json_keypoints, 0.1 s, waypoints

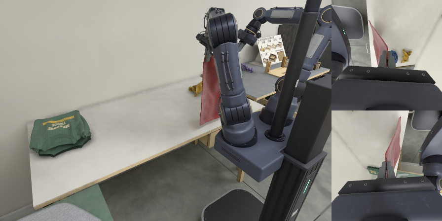R 384 -143 1260, 22 47 -86, -97 0 -26, 3. L 385 78 1262, 26 -9 -96, 97 0 26, 3. Base. Camera -430 847 1589, 74 -45 -50, -54 -84 -3
{"right": {"points": [356.7, -198.5, 1362.3, 394.8, -142.5, 1262.6, 372.2, -142.6, 1256.6]}, "left": {"points": [353.4, 87.9, 1377.8, 395.6, 77.7, 1265.3, 373.5, 77.7, 1259.4]}, "base": [0.0, 0.0, 0.000]}

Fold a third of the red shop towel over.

{"right": {"points": [357.1, -199.1, 1362.7, 393.6, -142.9, 1262.7, 374.3, -143.0, 1257.6]}, "left": {"points": [354.5, 88.4, 1377.3, 395.1, 77.2, 1264.5, 375.8, 77.3, 1259.4]}, "base": [0.0, 0.1, 0.000]}
